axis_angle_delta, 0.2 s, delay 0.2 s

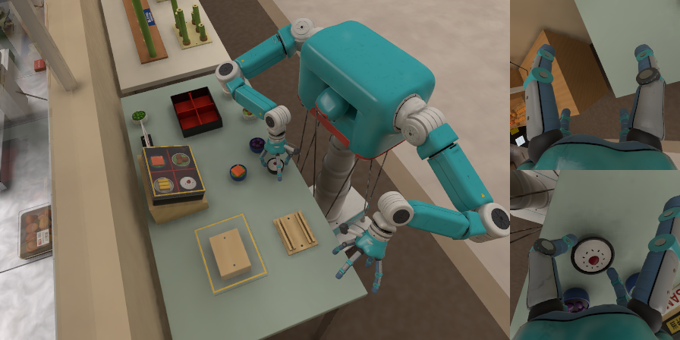R 337 -29 40, 11 12 -99, 90 -43 5, 64, tips 0 -41 124, 96 0 108, 0 37 124, -96 0 109. L 414 467 154, 57 16 -81, 5 -99 -16, 126, tips 0 73 123, 73 0 123, 0 -73 123, -73 0 123. Base. Camera 805 621 1107, -29 -51 -81, -84 54 -3

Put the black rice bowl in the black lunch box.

right position: -0.1 0.0 -0.7; gripper: 4.7; thumb: 0.0 0.8 -0.2; index: -0.3 0.0 0.2; middle: 0.0 -0.9 -0.2; ring: 0.1 0.0 0.1
left position: 0.0 0.0 0.0
